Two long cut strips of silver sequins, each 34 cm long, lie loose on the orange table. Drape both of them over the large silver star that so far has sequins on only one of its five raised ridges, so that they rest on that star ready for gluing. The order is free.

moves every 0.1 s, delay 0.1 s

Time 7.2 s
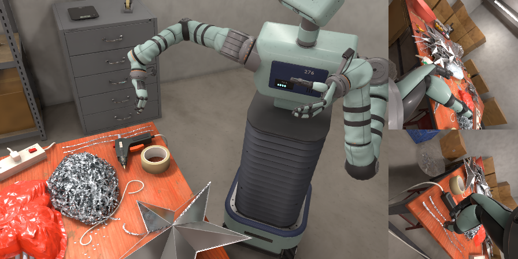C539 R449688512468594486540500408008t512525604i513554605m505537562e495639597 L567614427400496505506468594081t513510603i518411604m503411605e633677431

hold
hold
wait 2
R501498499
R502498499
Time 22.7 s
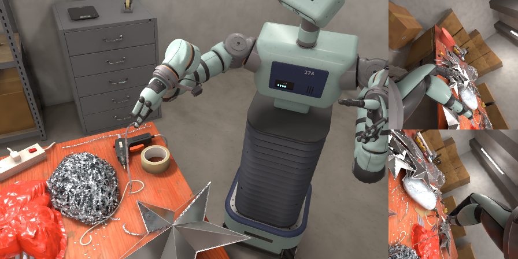C539 R470623406453584475468457415000t512535605i514542605m505537558e481646487 L595613402404496471474468591081t513510603i518411604m503411605e639680431

hold
hold
hold
hold
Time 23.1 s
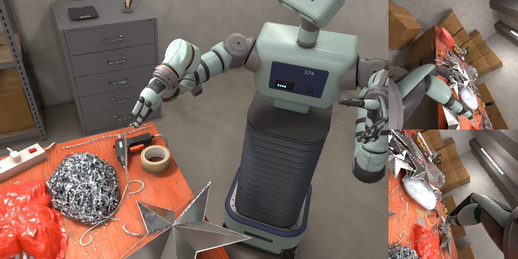C539 R470623406453584475468457415000t512535605i514542605m505537558e481646487 L595613402404496471474468591081t513510603i518411604m503411605e639680431

hold
hold
hold
hold
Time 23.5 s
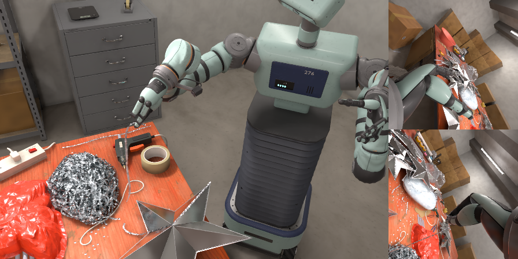C539 R470623406453584475468457415000t512535605i514542605m505537558e481646487 L595613402404496471474468591081t513510603i518411604m503411605e639680431

hold
hold
hold
hold
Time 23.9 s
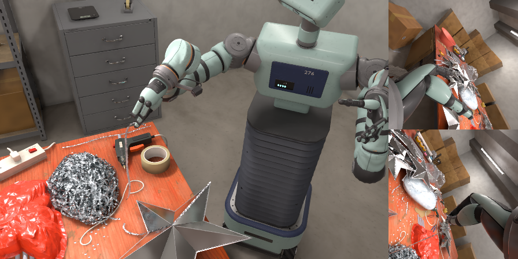C539 R470623406453584475468457415000t512535605i514542605m505537558e481646487 L595613402404496471474468591081t513510603i518411604m503411605e639680431

hold
hold
hold
hold
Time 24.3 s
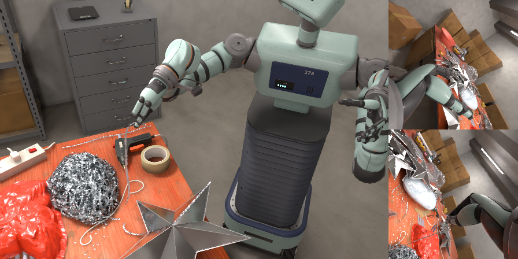C539 R470623406453584475468457415000t512535605i514542605m505537558e481646487 L595613402404496471474468591081t513510603i518411604m503411605e639680431

hold
hold
hold
R501502501
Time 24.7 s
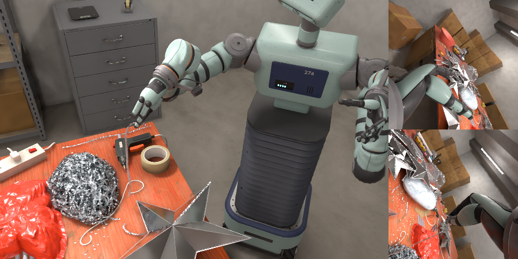C539 R470623406453584475468457415000t512535605i514542605m505537558e481646487 L595613402404496471474468591081t513510603i518411604m503411605e639680431

R502507501
R502513500
R503518499500500499500
R509522495499500497500
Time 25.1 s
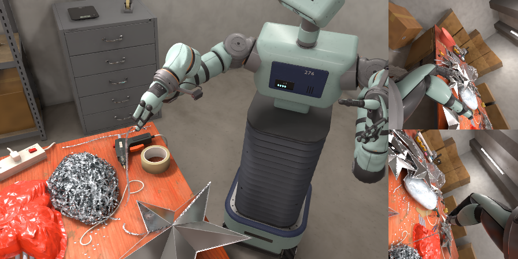C539 R470627406453584475468457415000t512535605i514542605m505537558e480649489 L595613402404496471474468591081t513510603i518411604m503411605e639680431

R515525491498501496500
R522526485497502493500
R527525481496503490500
R531525481496503490500
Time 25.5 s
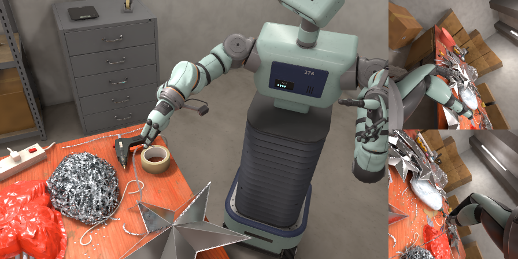C539 R476638401458587473464457417000t512535605i514542605m505537558e484656487 L595613402404496471473468591081t513510603i518411604m503411605e639680431

R533524482496503491500
R535523484497502492500
R536522486497502493500e520512489
R537522486497502493500e520511490
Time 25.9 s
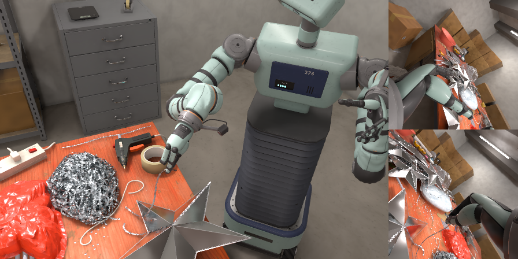C539 R490650393470591470454459421000t512535605i514542605m505537558e493663481 L595613402404496471473468591081t513510603i518411604m503411605e639680431

R538522487497502493500e522511490
R538522487497501493500
R537522486497501493500
R535524486497502492500
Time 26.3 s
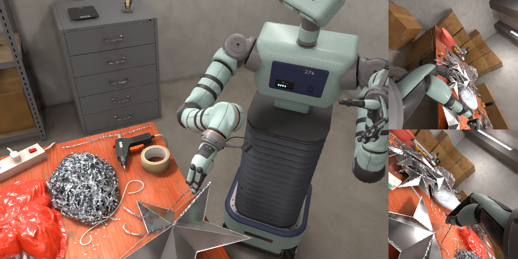C539 R507661386478592467448460424000t512535605i514542605m505537558e502668477 L595613402404496471473468591081t513510603i518411604m503411605e639680432

R533524485497502492500
R532525484496502492500
R531525483496502493500e518502492
R528521483497501494500
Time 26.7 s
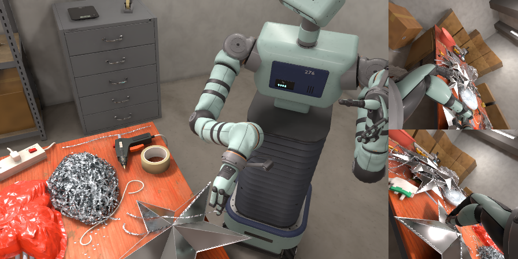C539 R522672379488592463441464428000t512535605i514542605m505537558e513672474 L595613402404496471473468591081t513510603i518411604m503411605e639680432

R525515483498501496500
R521509485
R517505488
R512503492
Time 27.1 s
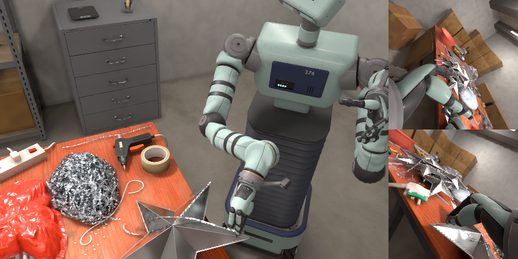C539 R534681370493592461437465430000t512535605i514542605m505537558e522670468 L595613402404496471473468591081t513510603i518411604m503411605e639680432

R507501495
R503499498
hold
hold
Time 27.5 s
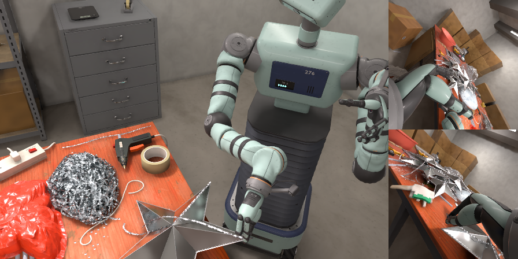C539 R537682368493592461437465430000t512535605i514542605m505537558e524669467 L595613402404496471474468591081t513510603i518411604m503411605e639680432

hold
hold
hold
R499498501
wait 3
R499498500
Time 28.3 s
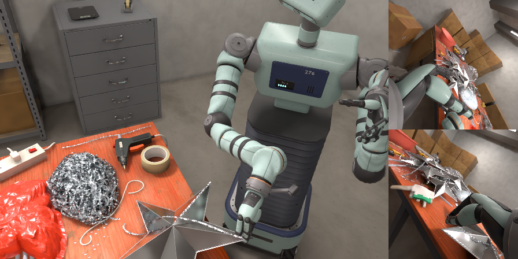C539 R537682368493592461437465430000t512535605i514542605m505537558e524669467 L595613402404496471474468591081t513510603i518411604m503411605e639680432

R499498498
R499498498
R499499498
hold
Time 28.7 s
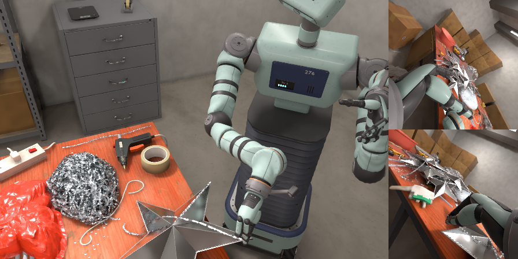C539 R537682366493592461437465430000t512535605i514542605m505537558e524668467 L595613402404496471474468591081t513510603i518411604m503411605e639680432

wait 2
Rt501506498i501495498
Rt501500500i500501500m500500502
Rt501493499i499509500m500500504
Rt501491499i499512500m500500504
Rt501491499i498512499
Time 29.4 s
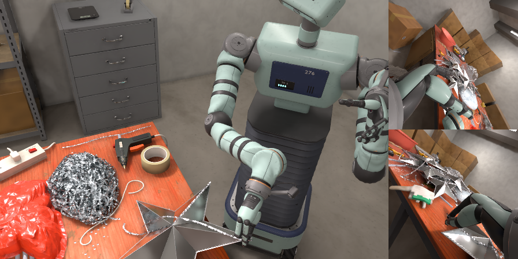C539 R537682366493592461437465430000t512531605i514546606m505537560e524668466 L595613402404496471474468591081t513510603i518411604m503411605e639680432

Rt500494500i499507500
Rt500498500
hold
Ri500499500
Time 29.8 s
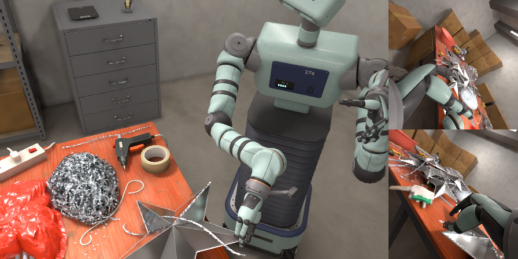C539 R537682366493592461437465430009t513524605i513555605m505537562e524668466 L595613402404496471474468591081t513510603i518411604m503411605e639680432

hold
R500495501
R500490502
R501482504
